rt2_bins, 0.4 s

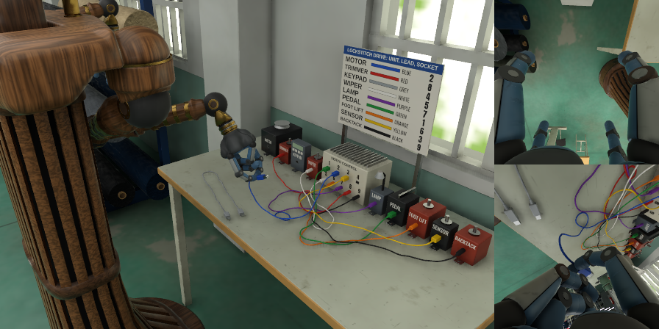R 456 -217 961, 16 -55 -82, 24 -79 57, 0, tips 0 32 125, 9 -1 163, -1 -29 69, -9 -1 163. L 399 650 1162, 0 0 -100, 67 -74 0, 195, tips 0 110 179, 110 0 179, 0 -110 179, -110 0 179. Base. Camera -351 -1149 1640, 57 69 -45, 77 -64 -2

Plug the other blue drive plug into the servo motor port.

0 177 195 127 140 131 187 255 128 128 128 128 128 128 128 128 128 128 128 128 128 128 128 128 128 128 0 128 128 128 128 128 128 128 128 128 128 128 128 128 128 128
